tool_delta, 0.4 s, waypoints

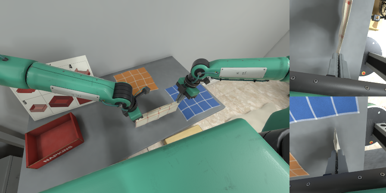R 189 521 369, -23 97 -11, 42 0 -91, 3. L -30 520 272, 24 96 11, 41 0 -91, 3. Base. Head -19 53. Camera 1519, 0 80 60, 100 0 0

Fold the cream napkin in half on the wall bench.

R500500500500501500501 L499500500500500502499 B500500500 E499500
